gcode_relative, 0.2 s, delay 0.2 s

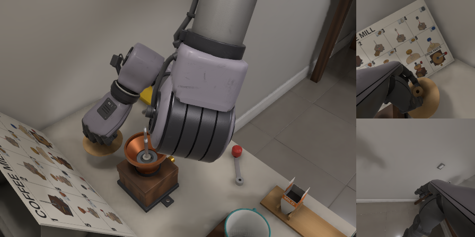R 487 -386 1170, 0 0 -100, 100 0 0, 96, tips 15 -12 123, 26 105 124, 5 106 125, -16 106 122, -40 102 103. L 184 484 854, 16 7 -98, 56 -83 3, 9, tips 14 -29 124, 22 -62 126, 5 -44 67, -12 -40 58, -27 -38 54. Base. Camera -375 383 1455, 70 -11 -70, -13 -99 2

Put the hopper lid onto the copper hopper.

T2 G91 G1 X-12.3 Y-13.4 Z43.8 A0.1 B-0.1 C-2.9 S0.0
T2 M100 (middle) 0.0 0.0 -1.1
